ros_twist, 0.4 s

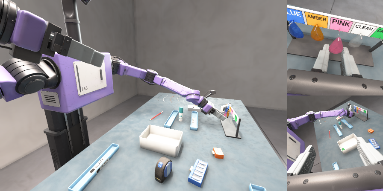R 368 -273 1228, 20 91 -36, 94 -28 -20, 94. L 756 353 859, 84 3 -54, 4 -100 1, 29. Base. Camera 616 -519 1223, -37 88 -28, 92 38 -2

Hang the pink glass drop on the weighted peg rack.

right_twist: {linear: {x: 0.000, y: 0.000, z: 0.000}, angular: {x: 0.00, y: 0.00, z: 0.00}}
right_gripper: {position: 0.094}
left_twist: {linear: {x: 0.007, y: 0.000, z: 0.005}, angular: {x: 0.00, y: 0.00, z: 0.00}}
left_gripper: {position: 0.021}
cmd_vel: {linear: {x: 0.000, y: 0.000}, angular: {z: 0.000}}
